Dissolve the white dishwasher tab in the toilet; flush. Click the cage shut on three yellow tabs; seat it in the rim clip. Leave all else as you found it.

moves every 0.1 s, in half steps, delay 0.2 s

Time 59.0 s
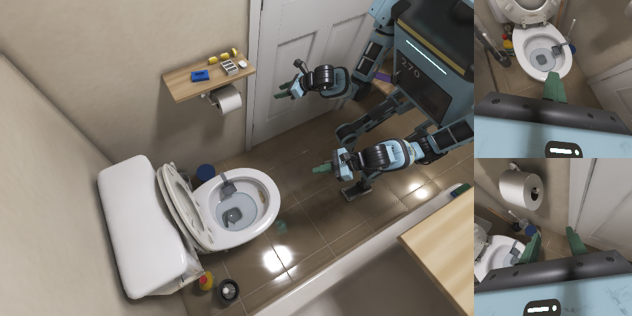C560 R545686441434567534546500589050e637694453 L577703352423564506508500600000e686697372

R500446500e495456495 L500446500e494460501
R500448500e495456495 L498446500e494460501
R500454500e498458500 L498454500e498460500
R500460500e500458502 L500460500e500460500
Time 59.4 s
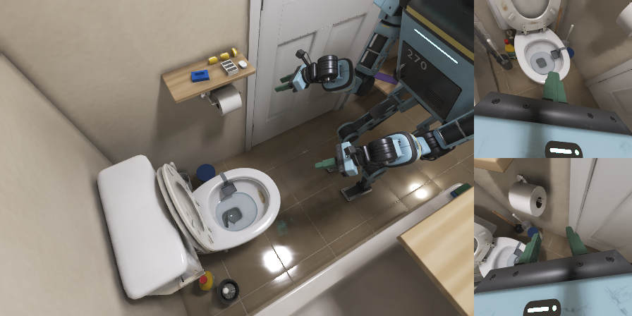C560 R544676441433566534546501589050e636684452 L576693352423563506508500600000e685688372

R500458500e500458500 L500458500e500458500
R500460500e502458502 L500460500e502458498
R500458500e502456502 L500458500e502458498
R498454500500500502500e502454500 L498454500498500502500e502456498
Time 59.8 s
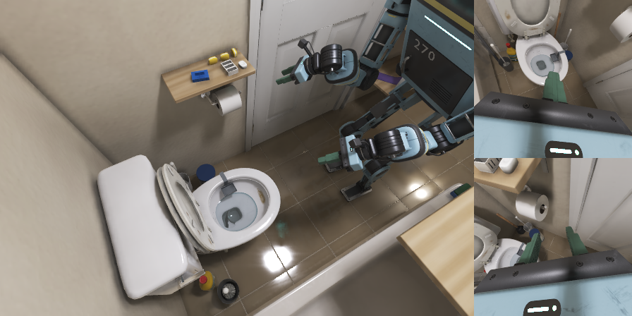C560 R544666441433566534546500589050e636675453 L576684352423564506508500600000e685679372

R498456500e504454503 L498454498e504456493
R500458500e504454503 L500458498e507456487
R500456500e502452502 L500456500e504454489
R500456500e504450503 L500456502e503454494
